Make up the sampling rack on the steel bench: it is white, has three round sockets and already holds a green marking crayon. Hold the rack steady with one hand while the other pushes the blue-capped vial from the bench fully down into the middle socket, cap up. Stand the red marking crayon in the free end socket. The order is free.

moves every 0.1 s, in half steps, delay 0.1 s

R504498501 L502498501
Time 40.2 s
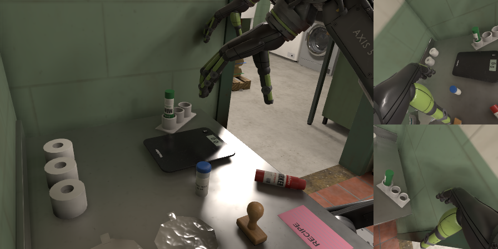C528 R534553500501600500405501532096t515488623i521606624m504606625r487607622l472604602e605528548 L526552384500600501595500467096t515512623i521394624m504394625r487393622l472396602e589552332

hold
L504496501i501500500r500511501l500502501
Li502500500m501500500r500542494l502524507
Li502500500m502500500r502563467l506554496
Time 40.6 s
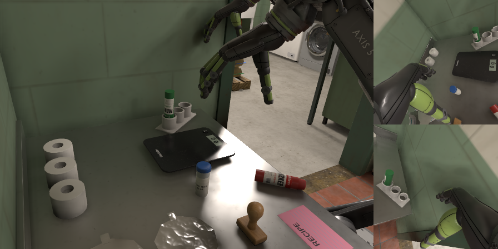C528 R534553500501600500405501532096t515488623i521606624m504606625r487607622l472604602e605528548 L526552384500600501595500467096t515512623i522395624m504394625r487411622l472403606e589552332

Lr503549448l507560468
Lr502522458l505537455
Ll501510466
Ll500500486
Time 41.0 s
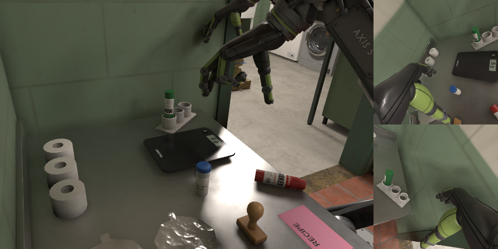C528 R534553500501600500405501532096t515488623i521606624m504606625r487607622l472604602e605528548 L526552384500600501595500467096t515512623i523394624m506394625r490461571l479462566e589552332

Lr500500498l500498495
Lr500500498l500499497
Ri501500500r500489501l500498501 Lr500500498l501500498
Ri502500500m501500500r500458494l502476507 Lr500500498
Ri502500500m502500500r502437467l506446496 Ll500500499
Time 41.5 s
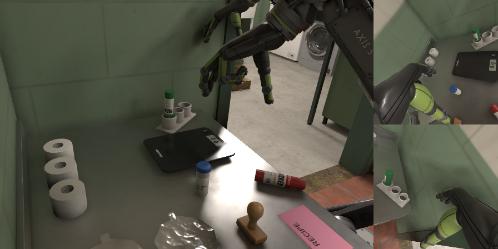C528 R534553500501600500405501532096t515488623i522605624m504606625r487599622l472602604e605528548 L526552384500600501595500467096t515512623i523394624m506394625r490461568l479461560e589552332

Rm502500500r503451448l507440468
Rl505463455 Lr500499499
Rl501490466
Rl500500486 Lr500499499
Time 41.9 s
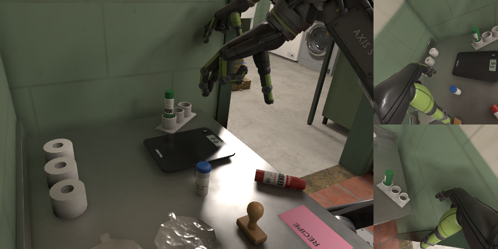C528 R534553500501600500405501532096t515488623i523606624m506606625r490540572l479538570e605528548 L526552384500600501595500467096t515512623i523394624m506394625r490460567l478461559e589552332

Rt500501500i500498501m500499500r500500495l500501494 Lt500499501i500502501m500501500
R497504497497502501500t500503501i500496501m500498500 L499502502500504500500t500497501i500505501m500502500
R489514488492506504500t500509502i500493502m500495500l501500497 L497510503500508500500t500488503i500509502m500508500r500500498l501500499
R483528475487510506500t500505501i501496500m500495500l500500499 L490522503501514498500t500494501i501505500m500505500r500500499l501500500
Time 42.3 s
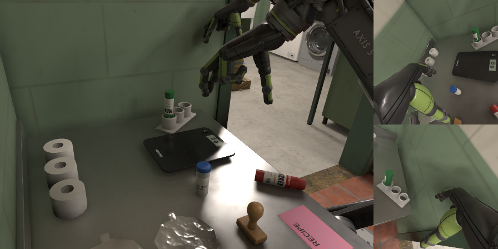C528 R534554499501600499406501533096t515489623i523603625m506605625r490540567l478539560e605528548 L526552384500600501594500466096t515511623i523397625m506395625r490460566l478461559e589552332

R479542463485516507500t500505501i500499500m500499500 L486532504501522496500i501500500m501500500
R477552456484518509500t500511502i500495501m500495501r500501498l500501499 L483538505501526496500t500493501i500503501m500503501
R479558452484518509500t500504500i500499500m500497500r500501500l501500500 L483540505501526496500t500497500i500504500m500505500r500500501
R480560459482518509500t500510501i500495501m500494500r500501498l501500499 L483538505501526496500i500503500m500504500
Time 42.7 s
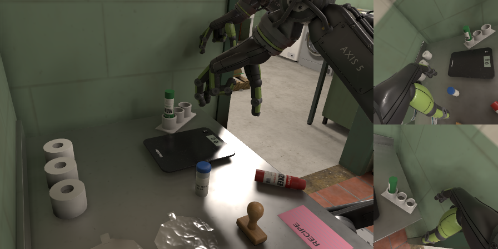C528 R528564490494599488410500544083t515500626i523597626m506599626r490540565l479539559e600536543 L523560384503600501587498451084t515501625i524403626m506401626r490460566l479461559e589556333

R480562467481520510500t500498498i500499499r500500501l500500501 L483536505501526496500t500499499i500502499m500505500
R476564483481520510500t500499499i500498499m500495500 L485538507499526496500i500502499m500505500
R472558501481520510500t500498499i500499499m500495500 L485536505499526496500t500497500i500504500m500505500
R468552518480518510500t500503500i500496500m500495500 L485536505501524496500t500496500i500501500m500502499
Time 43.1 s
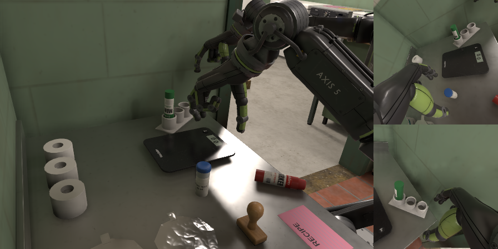C528 R522578484484596476418501557077t515502625i523594625m506594626r490540566l479539560e599546540 L519569385507600501576496435076t515499625i524408625m506407626r490460566l479461559e587560336

R465550532480518510500i500495500m500495500 L483540505501524498500t500487500i500506500m500506499r500500497l500500498
R464548536480518510500t500504500i500495500m500495500 L485546505501522498500t500496500m500506500r500500499l500500501
R465548532482514509500t500503500i500496500 L488550504501520498500t500498500l500500501
R474544520487510506500t500504500i500498500 L493548502501514498500t500498500i500505500m500505501r500500501
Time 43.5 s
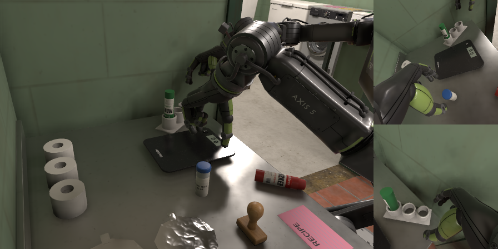C528 R514588489475591466425504566069t515505625i523589625m506588626r490540566l479539560e601553542 L515577386509600501564495424063t515490625i524413625m506413625r490460565l479461558e585563339

R483536507t500512500i500494500m500494499r500500497l500500498 L499540502t500498500i500505500m500505500r500500501
R490522499499502502500t500502500i500498500m500498500r500500499l501500500 L502524501500502500500t500498500
Rt500497500i501500500m500502500r500500501 Lt500497500i500502500
Ri500502500l500500501 L502498501t500487499i500506500m500506499r500499498l500500498
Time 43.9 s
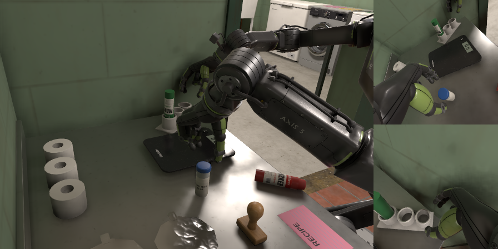C528 R509596491471588463428506569057t515512625i523585625m506584625r490540565l479539559e601558540 L514586386510600500559494419056t515489625i524418625m506419625r490460566l479461560e585566340

R504496501 Lt500497500i500503500m500502500r500500499l500500499
Lt500503500i500499500m500498500r500500501l501500500
Lr500500501l500500501
L504496501t500503500
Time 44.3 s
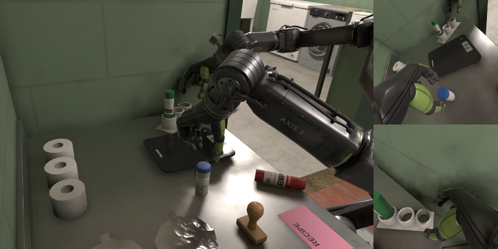C528 R510596491471588463428506569064t515507625i523586625m506586625r490540566l479539560e601558540 L514586386510600500559494419051t515486625i524420625m506420625r490460566l479461559e585566340

R503494503 L506494502
hold
Rm501500500
Rm501501500
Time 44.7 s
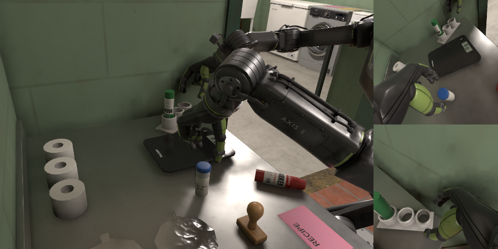C528 R510595491471588463428506569064t515507625i523586625m507586625r490540566l479539560e602557540 L514586387510600500559494419054t515487625i524419625m506418625r490460566l478461560e585566340

hold
R502500501m500499500 L502500501t500499500
R499508496497500501500t500505500i500498500m500497500r500500499l500500499 L500512500t500494499i500503500m500502500r500500499l501500499
R496518492t500510499i500495500m499495499r500500497l501500497 L500526500498500499500t500496500m500504500r500500501l501500500
R492528487t501516499i500492500m499492499e495522479 L500540500t500493500i500504500r500500499l500500499
R491532484t501511499i500493500r500500497l501501497 L502544501t500499500m500503500r500500501l500500501
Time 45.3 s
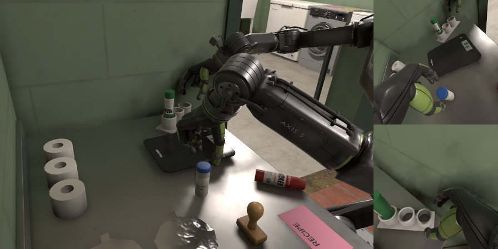C528 R509598490471588462428506569053t515514624i523583625m506582625r490540564l479539558e601560538 L514590386510599500559494420047t515483624i524422625m506421625r490460566l479461559e586568340

R491534482t500494500i500502500m500503501r500500502l500500502 L502536501t500496500i500503500m500502500r500500499l500500499
R492530487i500504500m500504501r500500502l500500502 L501524503t500502500i500501500r500500501l500500501
R495524490 L503510503
R498514495t500497500r500500501l500500501
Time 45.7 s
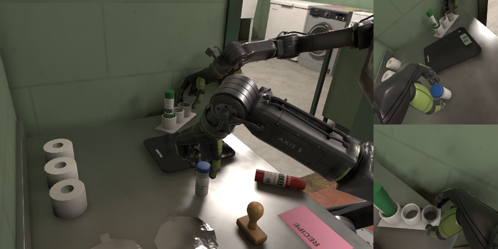C528 R506606486471588462428506569054t515513624i523582626m506582625r490540565l479539558e600563534 L514598386510599500559494419042t515481624i524424625m506424625r490460566l479461559e588570340

R499506497
hold
L502498501
Rt500506500i500495500m500495500 Lt500493500i500507500m500507500
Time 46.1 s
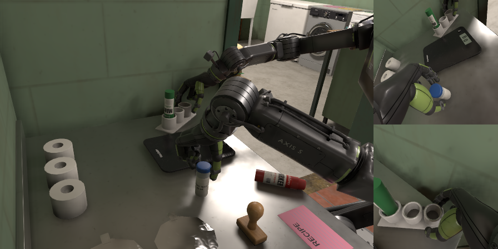C528 R506607486471588462428506569056t515511624i523582625m506582625r490540566l479539559e600564533 L514598386510599500559494419044t515483624i524424625m506424625r490460566l478461560e588570340

Lt500488500i500512500m500511500
Ri500495500m500495500 Lt500488500i500512500m500512500
Rt500504500i501500500m500495500 Lt500496500i500506500m500505500
Rt500504500i500501500m500495500 Lt500495498i500503499m500502499r500500499l501500499
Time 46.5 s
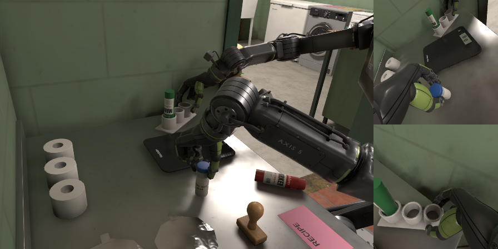C528 R506608486471588462428506569046t515517624i523578626m506577625r490540566l479539559e600564533 L514598386510599500559494420025t515474625i524435626m506433626r490460566l478461560e588570340

Rm501500500 Lt501484495i499507497m500506497r500500497l501500497
Rt500499500i500499500m500499500 Lt502474491i498511496m500510495
Rt500510498i500493499m500494498r500500499l500500499 Lt503473491i498512496m500512495r500500497l501500497
Rt501521495i499488498m500488496r500500497l500500497 Li498513496m499513495r500500497l501500497
